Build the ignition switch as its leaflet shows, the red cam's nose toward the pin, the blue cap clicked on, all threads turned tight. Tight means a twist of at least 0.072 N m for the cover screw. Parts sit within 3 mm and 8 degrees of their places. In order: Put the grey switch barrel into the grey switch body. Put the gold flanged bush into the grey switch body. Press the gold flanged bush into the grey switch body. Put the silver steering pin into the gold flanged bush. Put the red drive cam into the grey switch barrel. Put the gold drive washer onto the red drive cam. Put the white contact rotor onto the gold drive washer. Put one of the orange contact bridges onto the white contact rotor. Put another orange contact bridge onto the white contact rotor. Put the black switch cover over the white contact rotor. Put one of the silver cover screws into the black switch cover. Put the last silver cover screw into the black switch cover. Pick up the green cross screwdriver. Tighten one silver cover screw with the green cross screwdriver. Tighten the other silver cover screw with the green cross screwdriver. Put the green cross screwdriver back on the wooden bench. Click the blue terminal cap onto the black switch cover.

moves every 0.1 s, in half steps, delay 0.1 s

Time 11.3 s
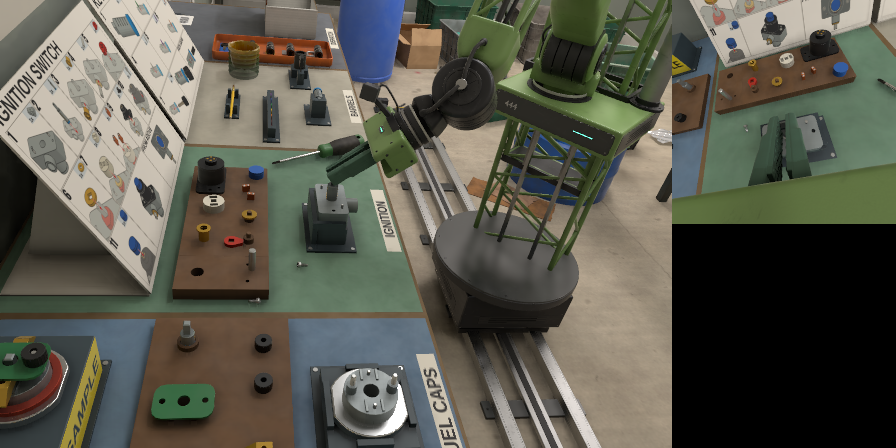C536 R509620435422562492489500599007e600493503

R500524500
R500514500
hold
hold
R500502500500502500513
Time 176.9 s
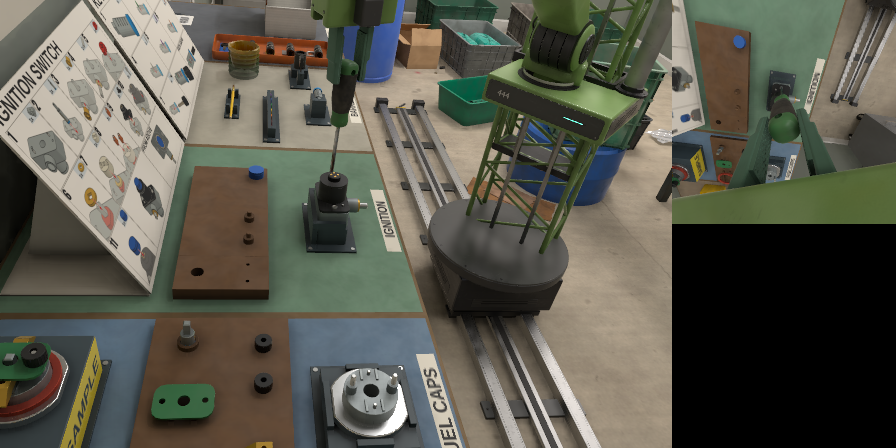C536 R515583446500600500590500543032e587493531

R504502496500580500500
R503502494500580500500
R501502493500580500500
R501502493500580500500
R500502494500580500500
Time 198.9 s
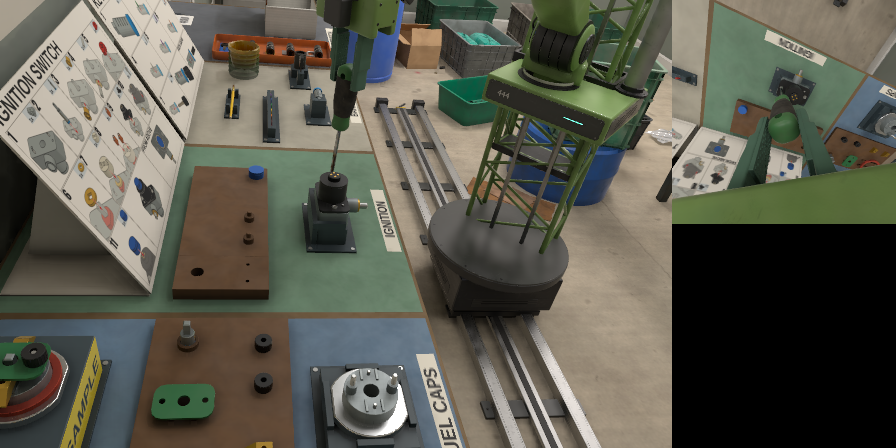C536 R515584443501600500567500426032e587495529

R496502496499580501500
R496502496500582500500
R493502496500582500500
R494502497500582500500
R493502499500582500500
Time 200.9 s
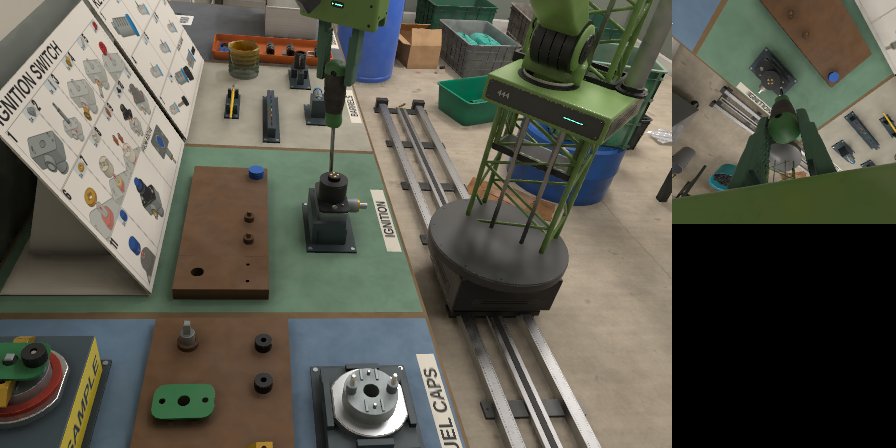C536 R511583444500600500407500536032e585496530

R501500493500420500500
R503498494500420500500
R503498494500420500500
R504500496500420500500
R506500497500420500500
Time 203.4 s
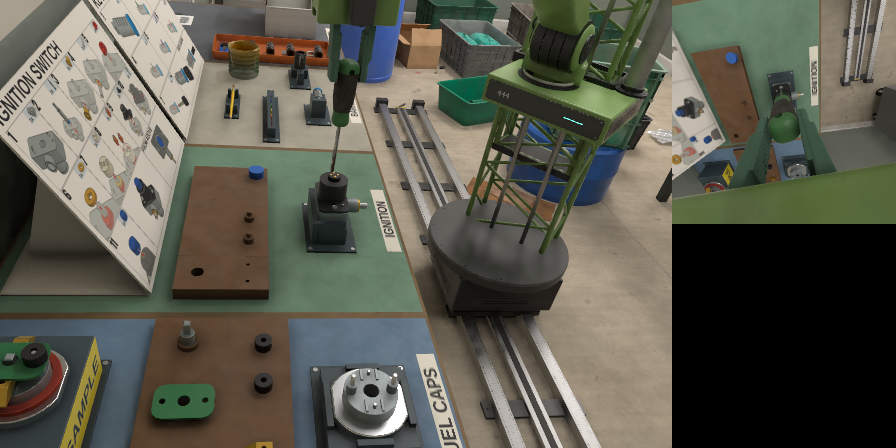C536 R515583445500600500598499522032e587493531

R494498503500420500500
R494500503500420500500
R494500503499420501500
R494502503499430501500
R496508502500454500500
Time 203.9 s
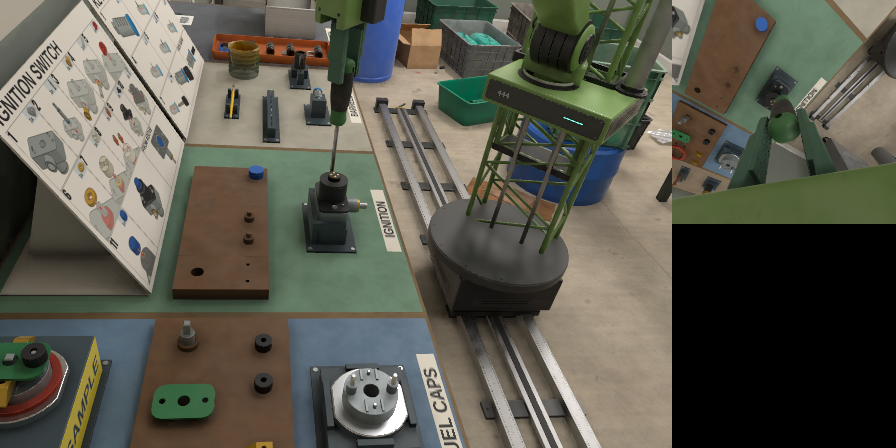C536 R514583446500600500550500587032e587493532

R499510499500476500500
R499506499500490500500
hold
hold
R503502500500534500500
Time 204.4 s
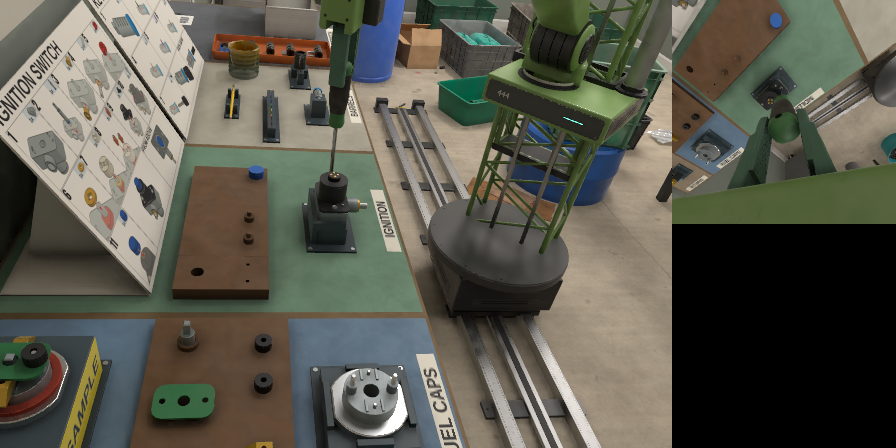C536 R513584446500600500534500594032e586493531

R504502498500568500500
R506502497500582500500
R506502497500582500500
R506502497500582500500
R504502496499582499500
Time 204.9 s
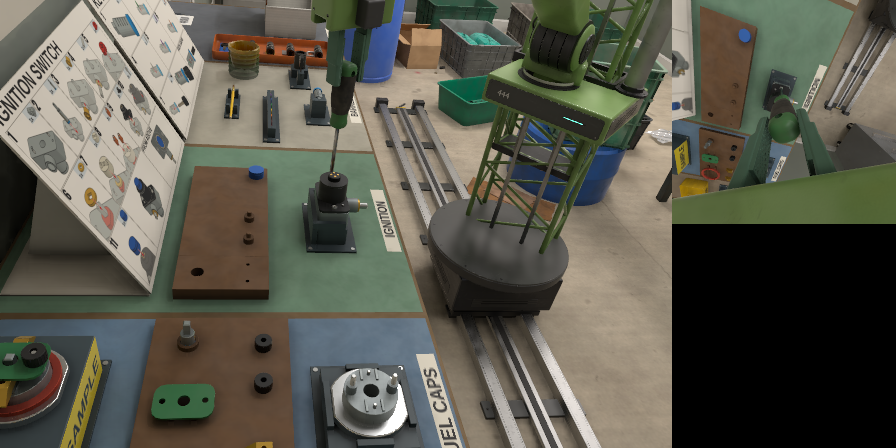C536 R515584446500600501583500555032e587493531

R504502496499582499500
R505502494500582500500
R504502493500582500500
R501502493500582500500
R501502493500580500500
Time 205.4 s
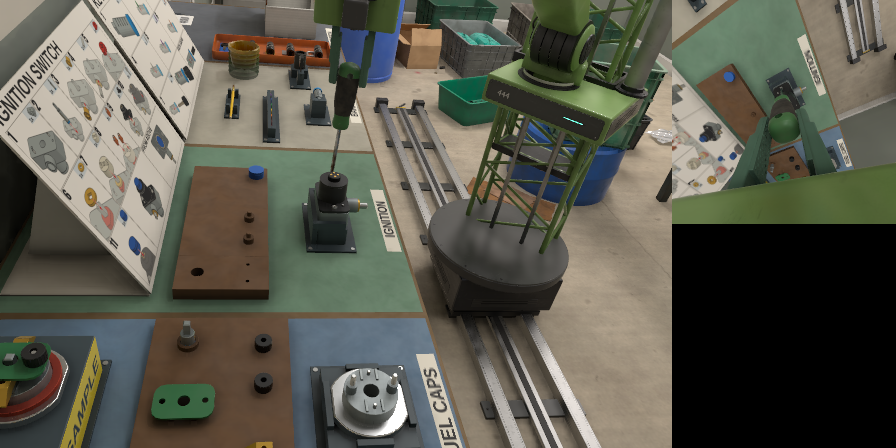C536 R516584445500600500598500481032e588493531

R501502493500580500500
R498502493499582501500
R497502494499582501500
R497502494500582500500
R496502493500582500500
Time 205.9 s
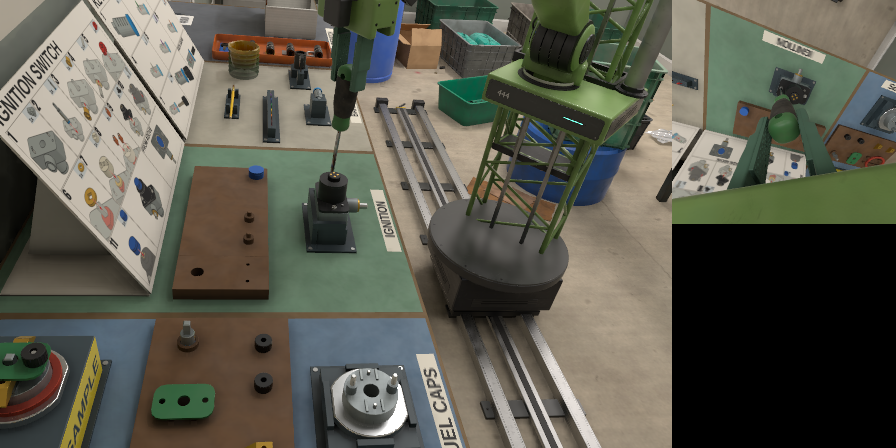C536 R515584443500600500558500418032e587494530

R496502496500582500500
R496502496500582500500
R494502497500574500500
R497502497500546500500
hold
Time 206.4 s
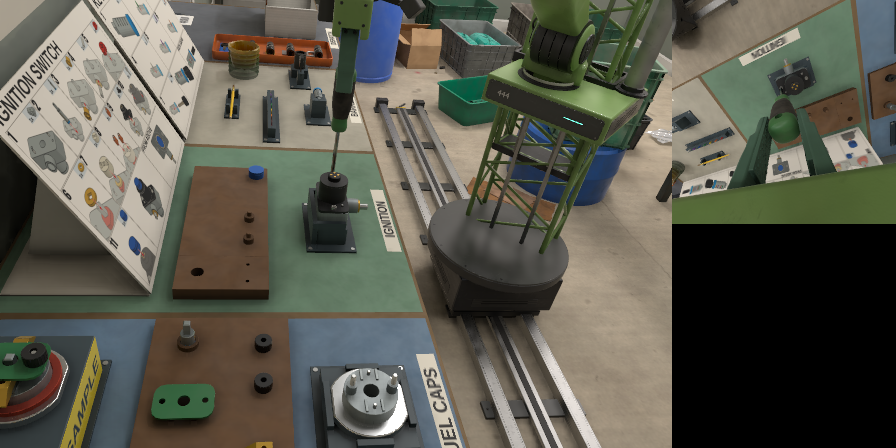C536 R514584442501600500491500400032e586496529

R500502500
hold
R499502499500510500500
R496502499500540500500
R494502500499570501500
R494502500499582501500
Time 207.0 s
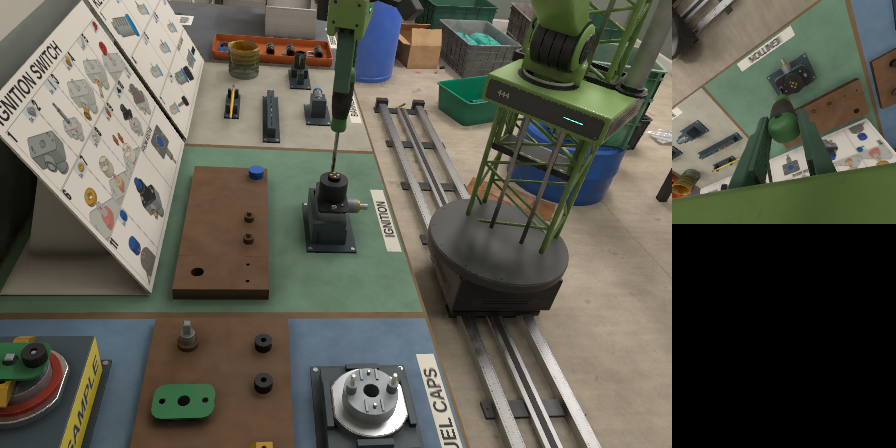C536 R514584442501600500477500403032e586496528

R493502499501586501500
R494502500500568500500
R497502500499534501500
hold
hold
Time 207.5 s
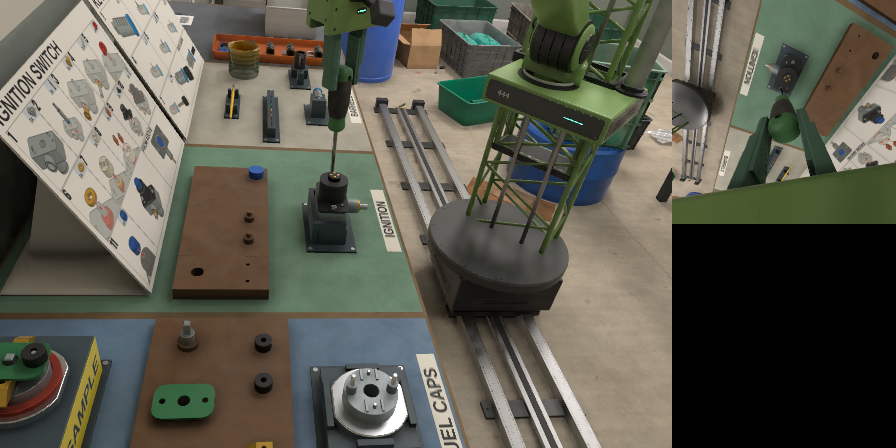C536 R513584442500600500427500431032e585497528

hold
R500502500499478501500
R501502499499454501500
R501498499500462500500
R501494499500482500500
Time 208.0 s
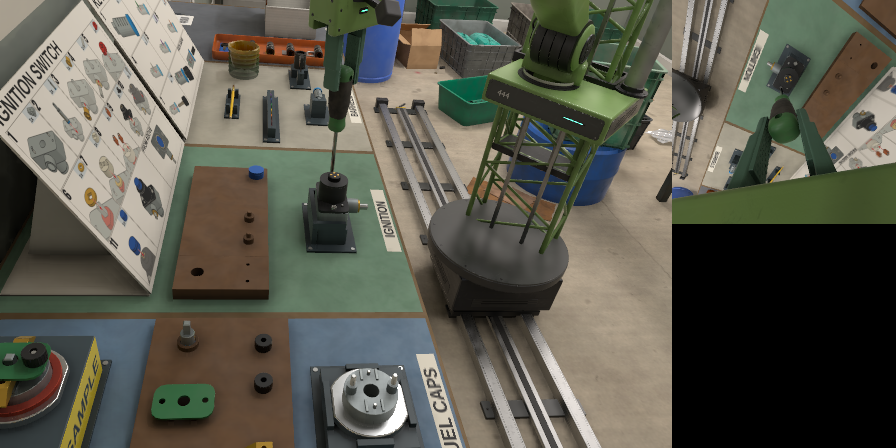C536 R513584442500600500439500421032e585496529

hold
hold
R500496500
hold
R500494500
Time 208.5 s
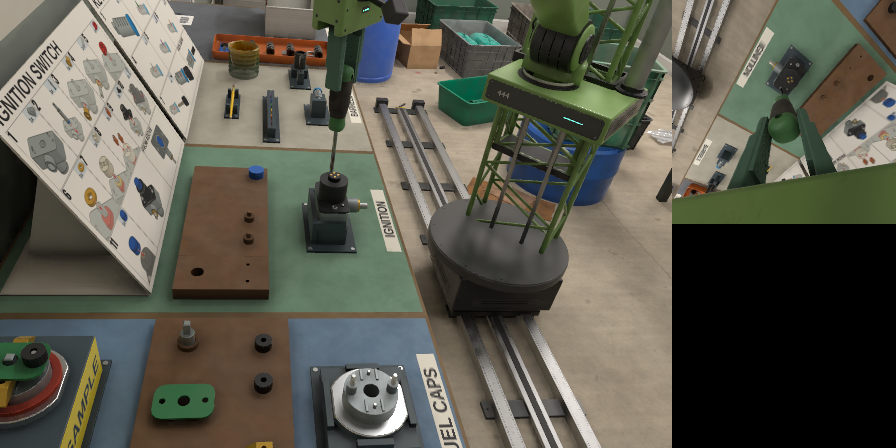C536 R513584442500600500445500416032e586496529

R501488501
R500480503501498501500
R500470508507492504500
R501476517517484508500
R503492538533468514500
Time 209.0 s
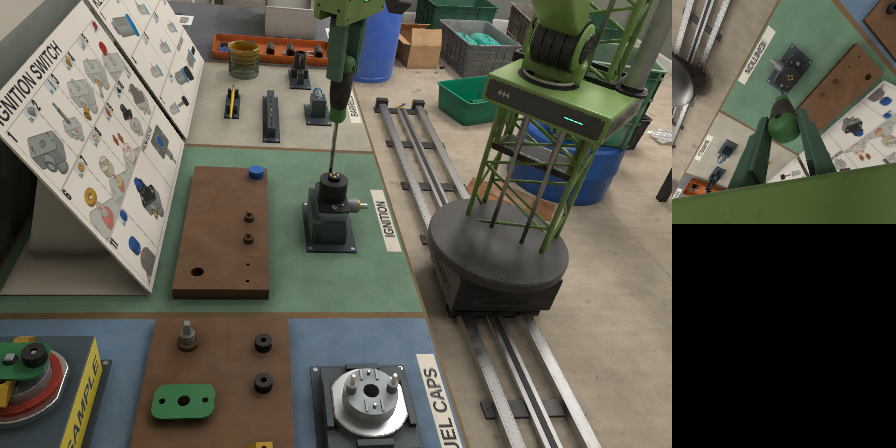C536 R513580443499600502448501415032e587495529

R503506555549454521500
R502520565563444523500
R501528569572438523500
R501532569578436518500
R502530568584438515500
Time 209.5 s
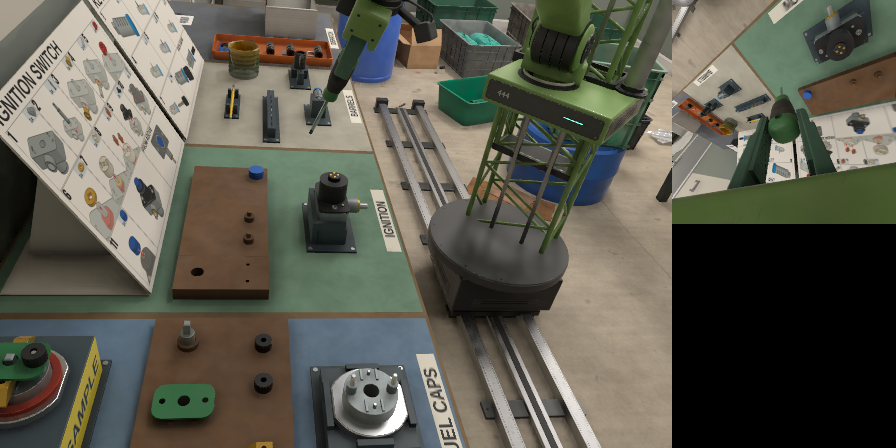C536 R513581455477590536479531407032e595495523

R501532564587438512500
R502530562591440508500
R505532556594440505500
R505536551595442501500
R506538546596444499500
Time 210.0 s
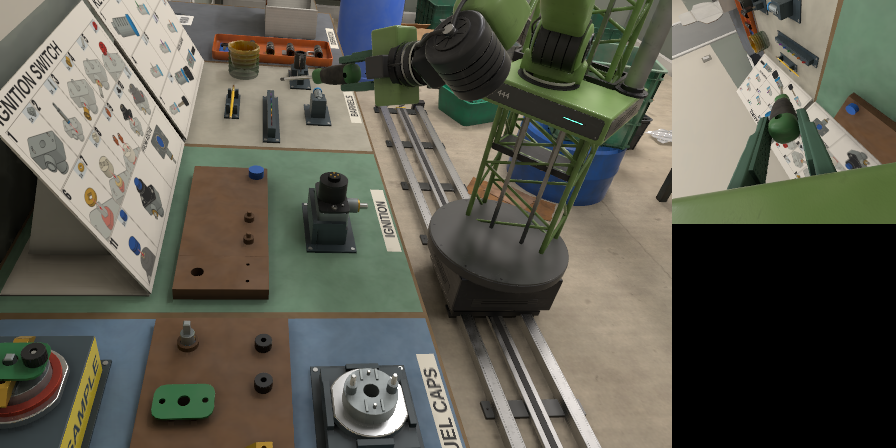C536 R514590474433537565518592466032e603499514

R504542545596446499500
R507548539593448497500
R508552538592448495500
R511558538586448495500
R511562538581450496500
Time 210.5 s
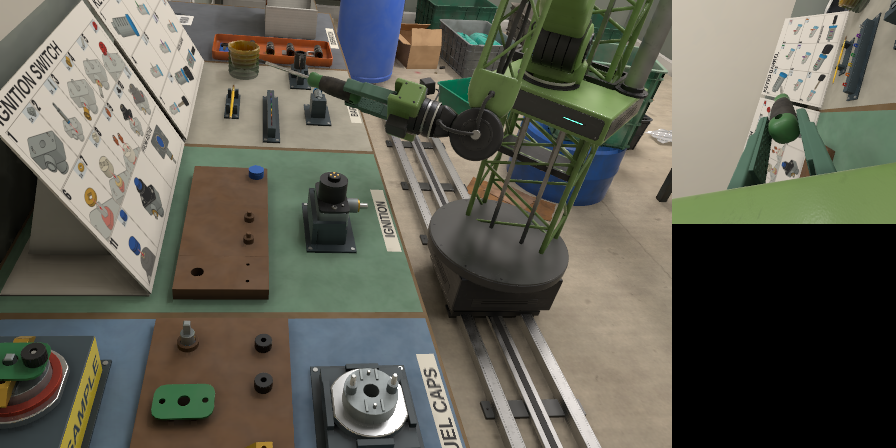C536 R515602486406491532513579559032e601504510

R513564536576450494500
R514570538571450495500
R517574538564452496500
R517576535554454498500
R515574533544458497500
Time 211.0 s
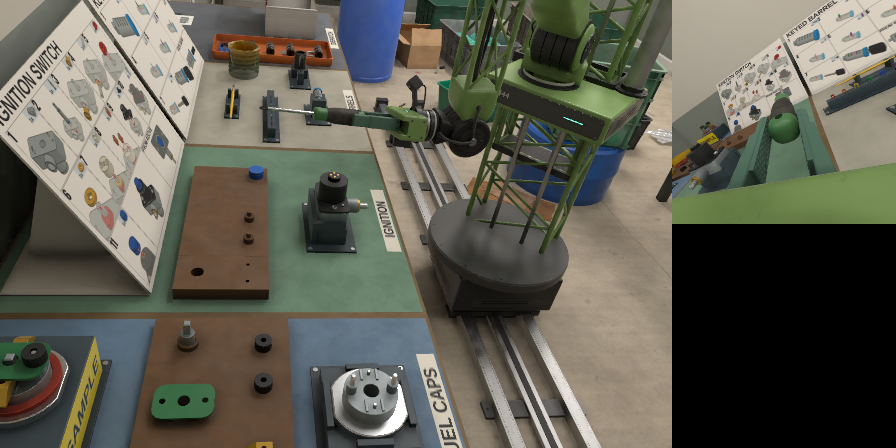C536 R520620496403492477476522595032e585510515

R511566526530470498500
R505552515515482498500
R500534506507492498500
R497518503
hold
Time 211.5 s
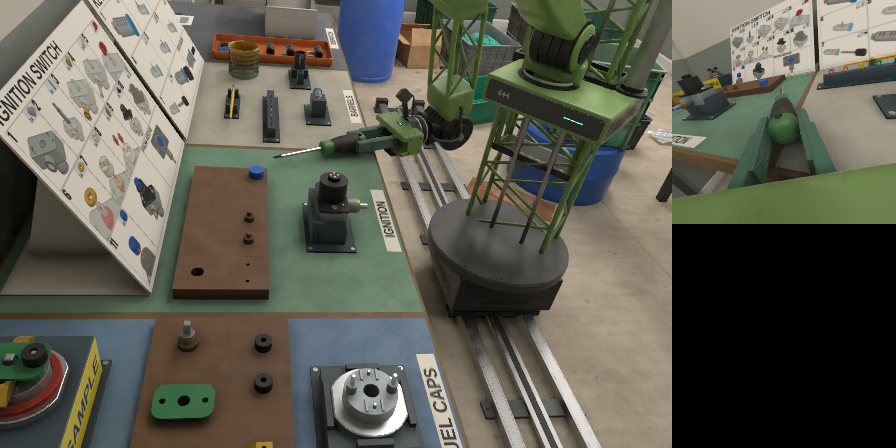C536 R523636502411503454454500589032e569520520

R499504499
hold
hold
R500498500499500501514
hold
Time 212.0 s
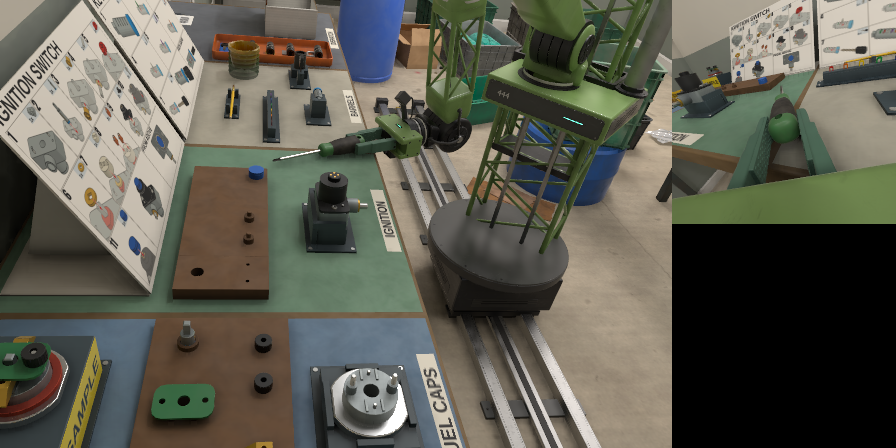C536 R522637502411503454454500589032e568521520

hold
hold
hold
hold
R501492501
R504482501
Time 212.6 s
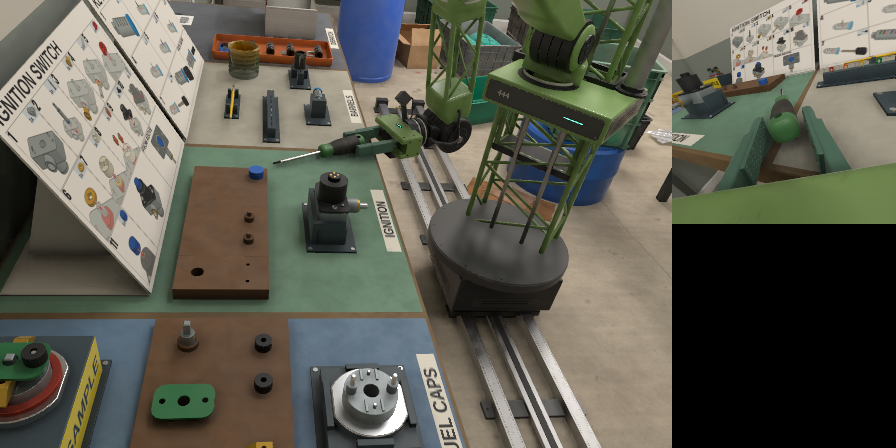C536 R522637502411502454454500589046e568521520

R504468501503500500500
R500460497504504498500
R485458486510512498500
R466468469517520497493
R444480451522528491500
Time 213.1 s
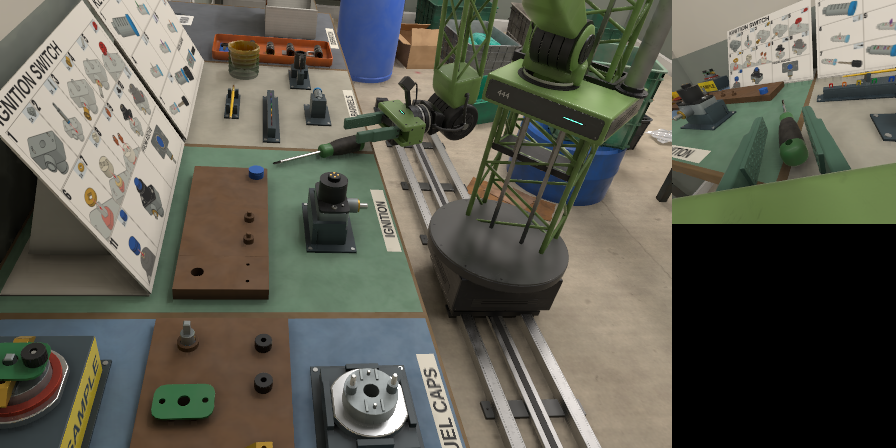C536 R521628500409505459459495591046e575511523

R431490436523534484500
R424496429519536474500
R424500426513532466500
R425502422504526457500
R429506418497520453500
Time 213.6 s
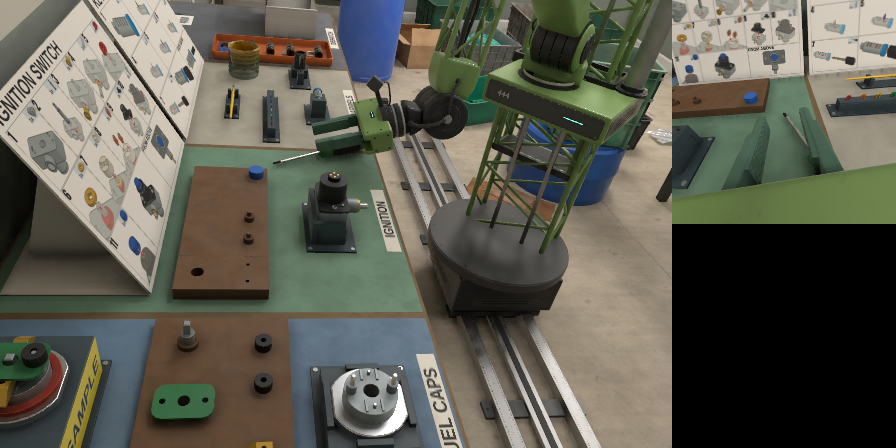C536 R501626482405530490485485598039e587501523

R433508422490512455500
R441510429486506459500
R453510448488500469500
R465512467491498481500
R478512485
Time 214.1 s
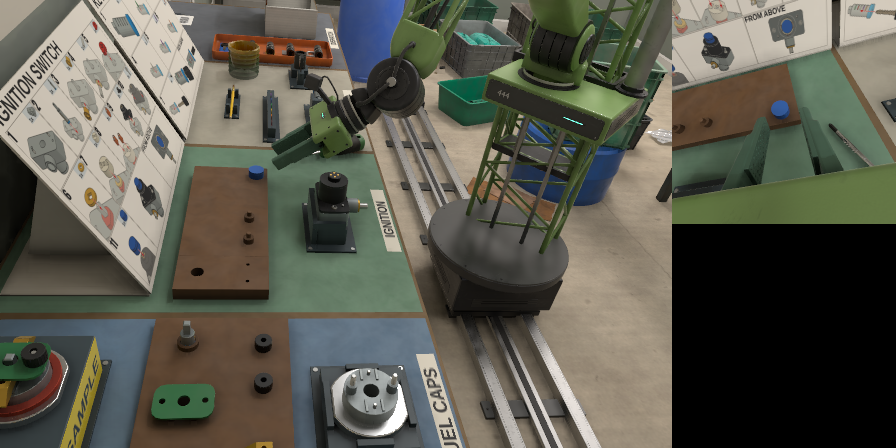C536 R486629464420560493490498599039e584501525

R488510495
hold
hold
hold
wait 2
R493506499
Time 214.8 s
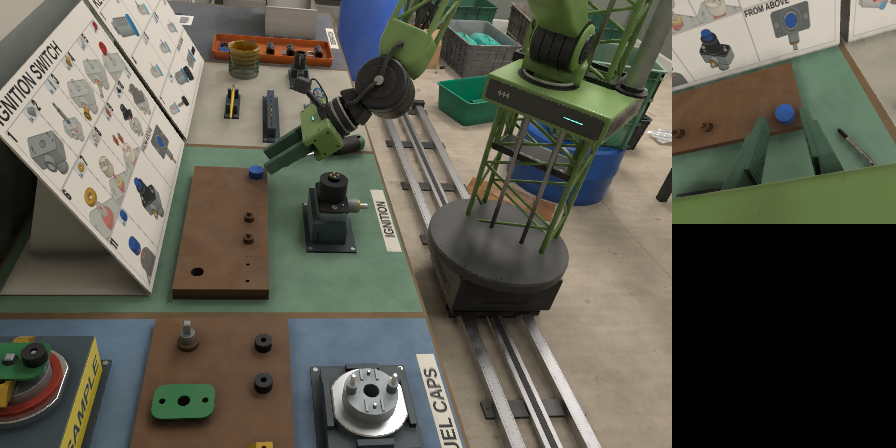C536 R483630463422561492489500599039e582503525

R484512499499502499500
R476520499
R474520498
R479516497
R486510498
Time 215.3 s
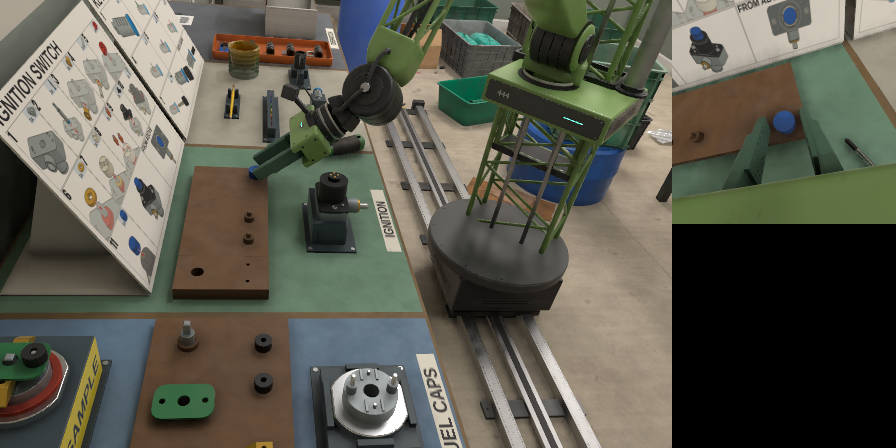C536 R478634463422562492490500600039e578507524

R493506499
hold
hold
R500498500500500500461
R500500500
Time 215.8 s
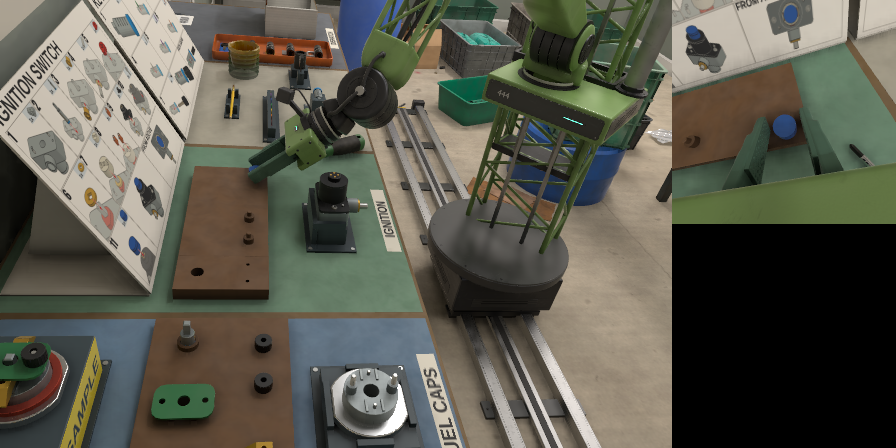C536 R477635463422562492490500600039e577508524

hold
hold
hold
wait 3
R501492499
R504482496
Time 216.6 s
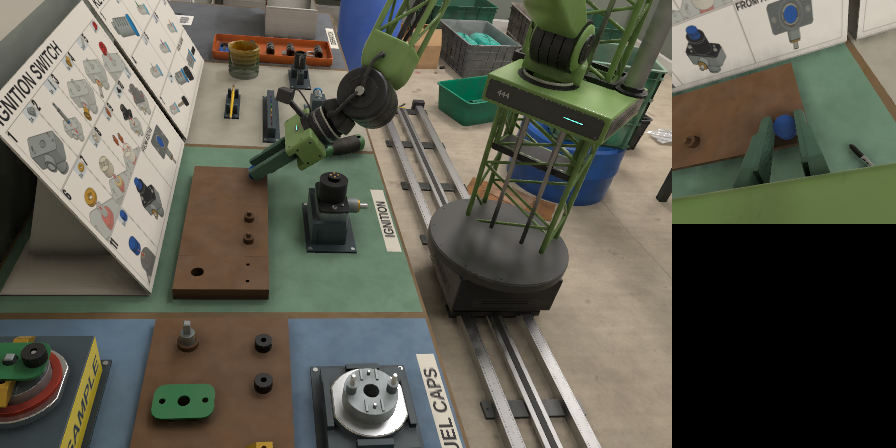C536 R477635463422562492490500600026e577508524

R517468488500498500500
R527460476500496500500
R544450464500494500500
R556446454500494500500
R566446447501494501500
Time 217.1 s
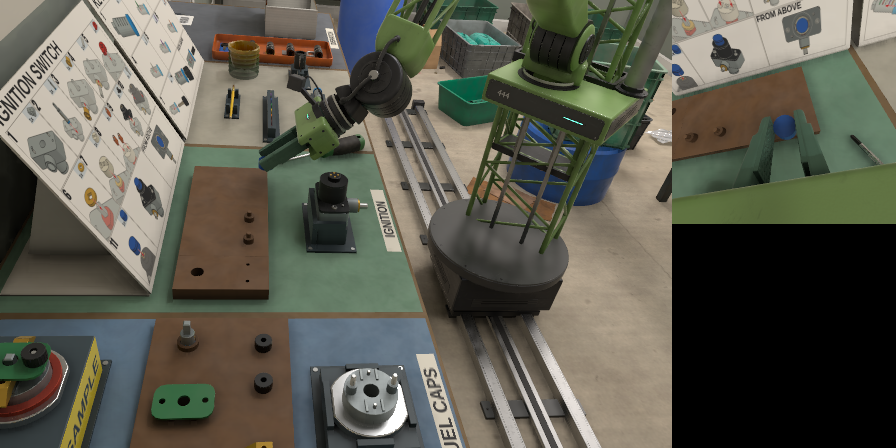C536 R483626458422562490487500599026e583502524

R569448441501492501500
R570452439500492500500
R569456441500492500500
R563468447500492500500
R554480454500494500500
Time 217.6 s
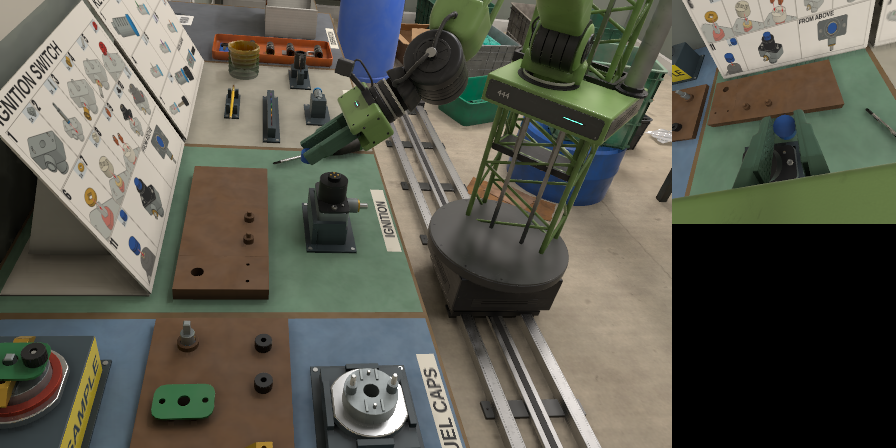C536 R501613442422561485481500598026e598495521

R534498469500496500500
R522512482
R508516494499498499500
R503512497
hold
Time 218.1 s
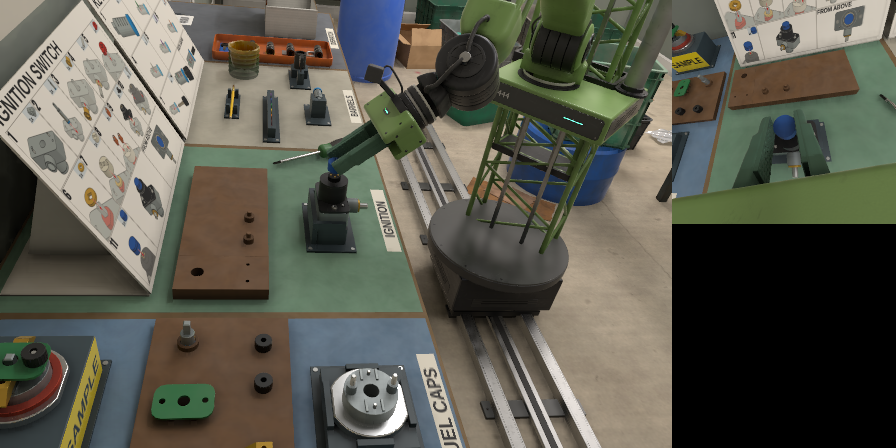C536 R510612435423561482477500597026e603494518

R500504500
hold
hold
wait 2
R499502499
R497504500
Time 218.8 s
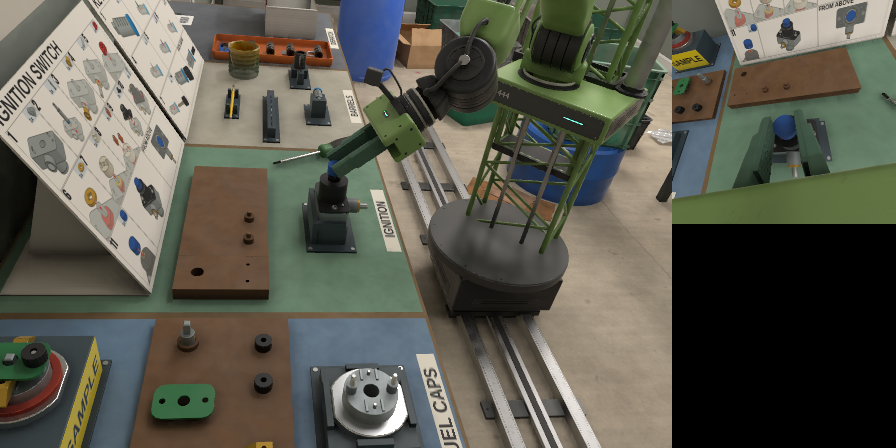C536 R510613435423562482477500597026e603495518

R497506500501500499500
R499510499
R500512500
R500514500
R500510500
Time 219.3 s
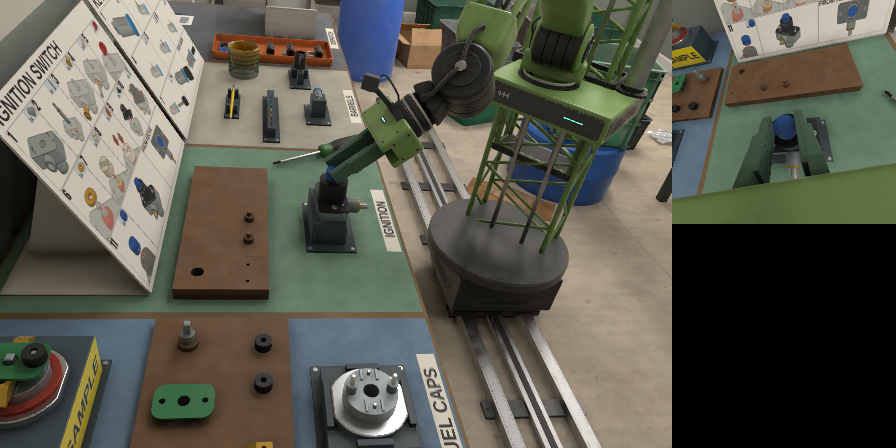C536 R510616435424562482477500597026e602496517

R500510500
R500512500
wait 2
R500508500
hold
R500504500
R500502500
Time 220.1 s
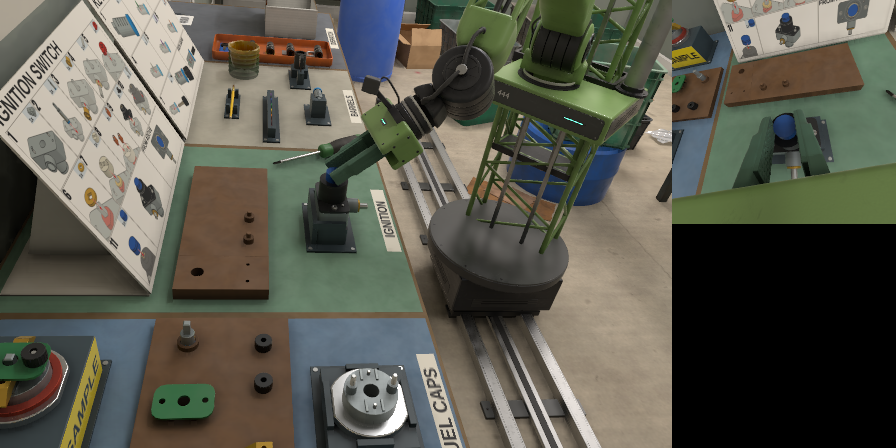C536 R510616434423562482477500597026e602497517

R500500500
R500498500
hold
hold
hold
R500500500
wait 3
R500500500500500500510
R500500500500500500509
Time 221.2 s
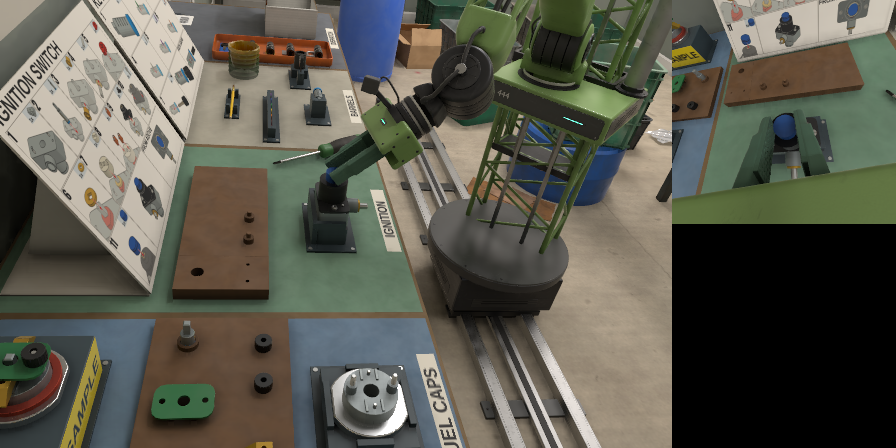C536 R510616434424562482477500597026e602497517

hold
hold
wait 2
R504494501
R511486502
R523472505
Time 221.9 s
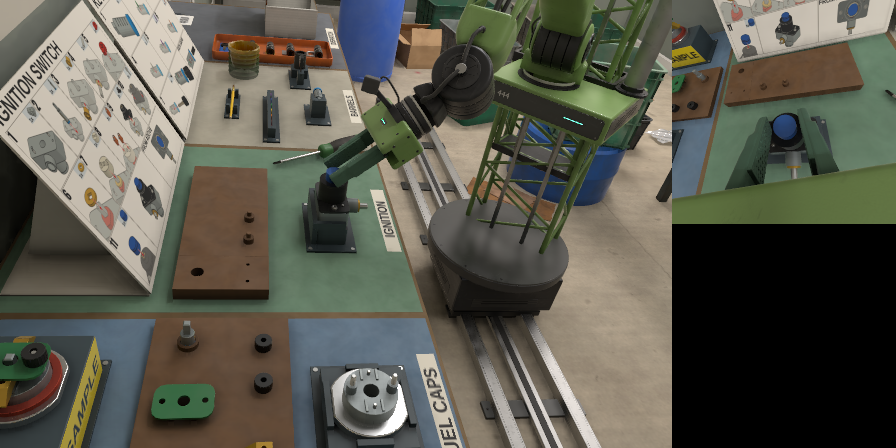C536 R510616434424562482477500597035e602496517

R531462507
R536448509
R537440507
R536438509
R533440509
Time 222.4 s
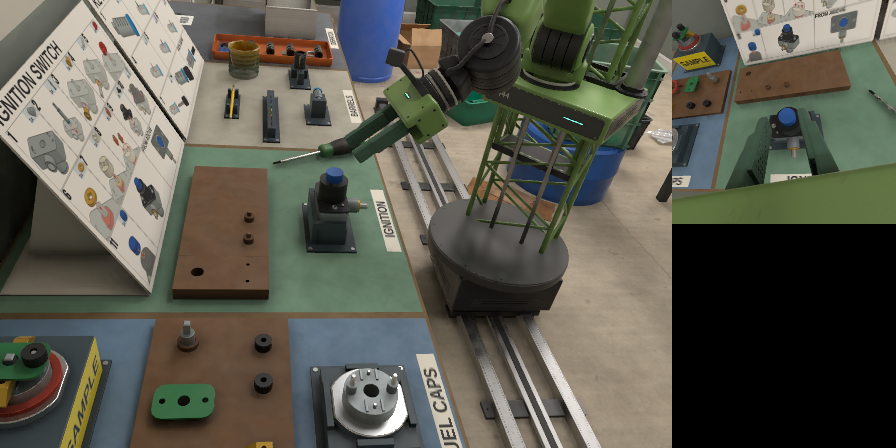C536 R518604436424562482477500597035e609487522

R524454506
R516470504
R507488501
hold
hold
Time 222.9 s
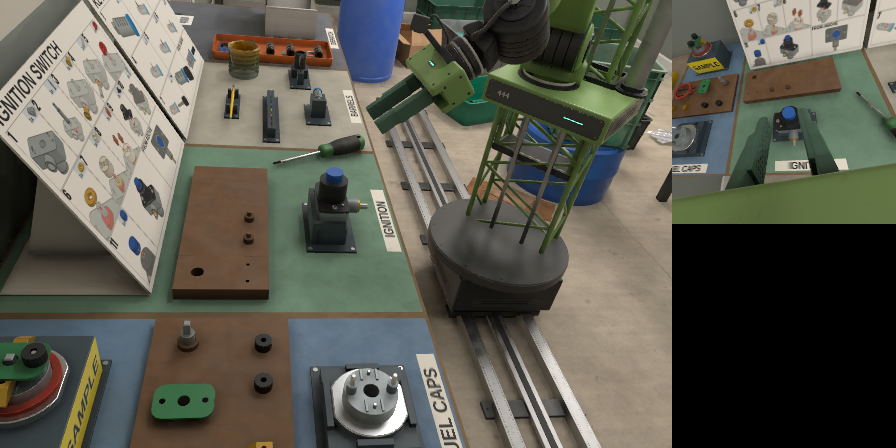C536 R524593438424562482477500597035e615480528

hold
hold
hold
hold
hold
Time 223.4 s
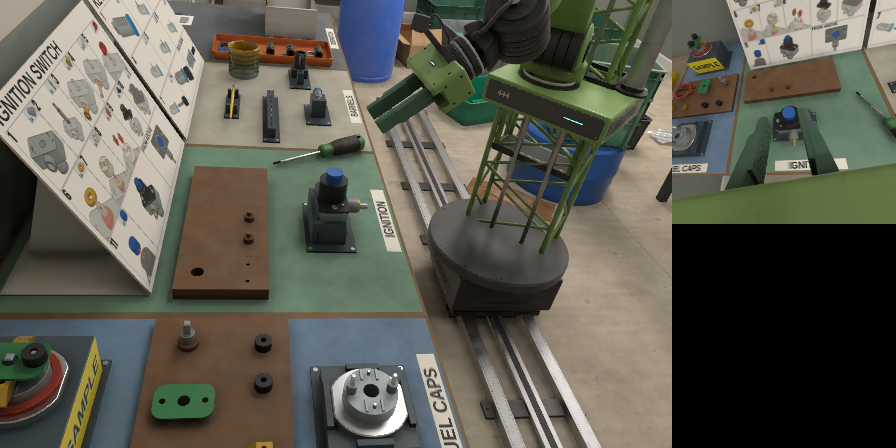C536 R524593438424562482477500597035e615480528

hold
hold
hold
hold
hold
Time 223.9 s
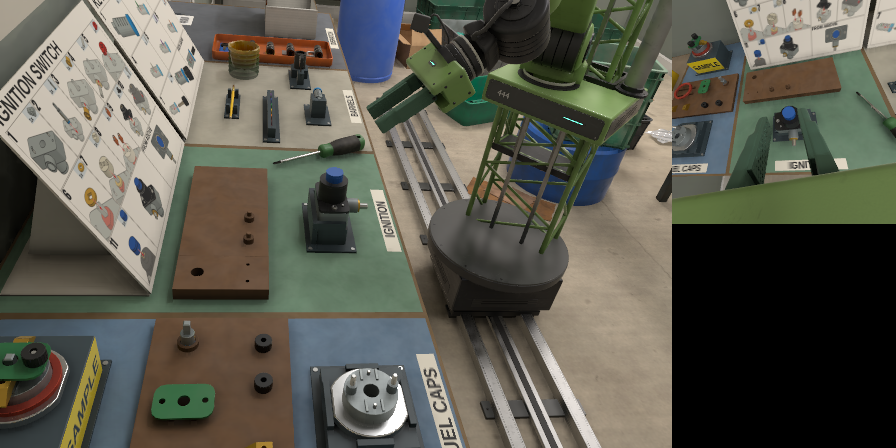C536 R524593438424562482477500597035e615481528

done
